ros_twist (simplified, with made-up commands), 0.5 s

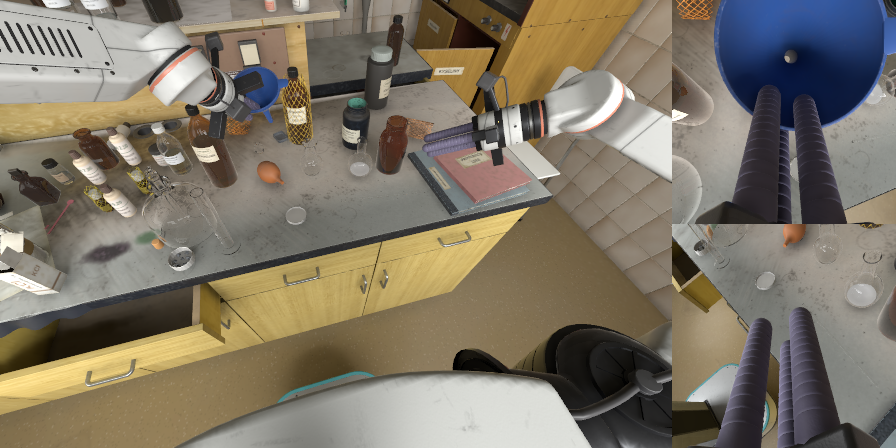R 514 -326 260, 45 73 -51, 87 -22 44, 19. L 715 23 278, 64 -31 -70, -13 -95 30, 15. Camera 125 -21 628, 55 -15 -82, -26 -97 0

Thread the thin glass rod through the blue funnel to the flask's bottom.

right_twist: {linear: {x: 0.055, y: -0.055, z: -0.149}, angular: {x: 0.07, y: 0.60, z: -0.33}}
right_gripper: {position: 0.019}
left_twist: {linear: {x: 0.006, y: 0.145, z: 0.082}, angular: {x: -0.19, y: -0.40, z: -0.01}}
left_gripper: {position: 0.010}
